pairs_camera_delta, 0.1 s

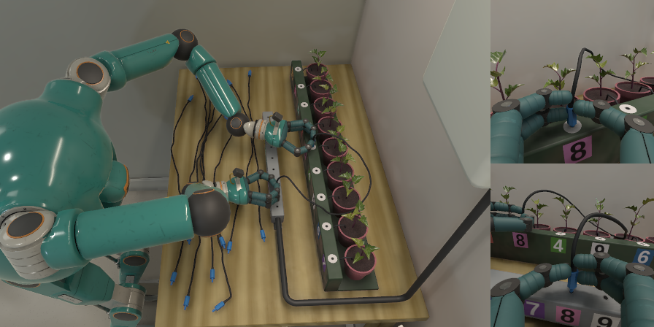R 94 62 1142, 98 -10 14, 17 68 -72, 3, tips 0 -10 128, 12 9 129, -12 11 131. L 203 -65 1194, 96 22 -18, -28 82 -50, 2, tips 0 10 129, 12 -8 130, -12 -11 131. Base. Camera 1009, -1 -62 -78

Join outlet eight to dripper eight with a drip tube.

R: position x=-2 y=-1 z=-2 rotation rx=+0.0 ry=+0.1 rz=-0.1 grip=-3 thumb thumb_x=+0 thumb_y=+15 thumb_z=-10 index index_x=+0 index_y=-12 index_z=-7 middle middle_x=+0 middle_y=-15 middle_z=-8 | L: position x=+0 y=+3 z=+5 rotation rx=+0.0 ry=-0.3 rz=+0.3 grip=-2 thumb thumb_x=+0 thumb_y=-15 thumb_z=-10 index index_x=+0 index_y=+11 index_z=-8 middle middle_x=+0 middle_y=+16 middle_z=-9 | base forward=+0 left=+0 turn_left=+0.0
